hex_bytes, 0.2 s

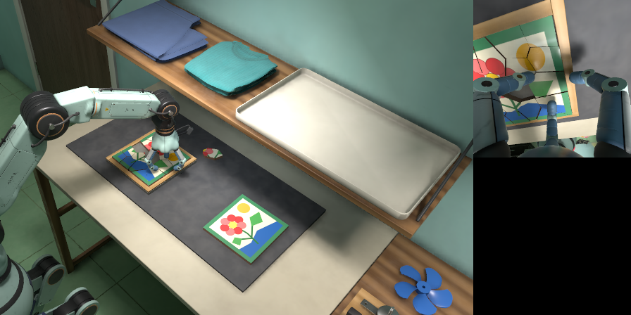R -155 1133 1142, 0 100 0, 7 0 -100, 61, tips 0 -39 141, 33 19 140, -33 19 141. Base. Camera 1178, 5 69 72, 100 -7 0

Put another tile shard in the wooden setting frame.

85084A7E77FE8016A6A698008217FE7DB7E97FE8217EC7FE800800800
